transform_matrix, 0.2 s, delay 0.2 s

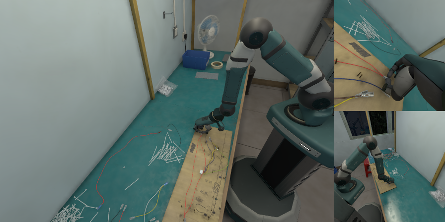R 388 -256 17, 2 2 -100, 74 -67 0, 0, tips 18 35 106, 19 53 108, 6 43 68. Camera 731 270 775, -20 -71 -68, -94 34 -8
matrix: 0.674 0.738 0.022 0.388 0.738 -0.675 0.019 -0.256 0.029 0.004 -1.000 0.017; gripper: 0.000; thumb: 0.018 0.035 0.106; index: 0.019 0.053 0.108; middle: 0.006 0.043 0.068

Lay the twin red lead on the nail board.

matrix: 0.677 0.736 0.013 0.386 0.735 -0.677 0.024 -0.257 0.026 -0.007 -1.000 0.011; thumb: 0.018 0.037 0.105; index: 0.020 0.050 0.106; middle: 0.006 0.043 0.069
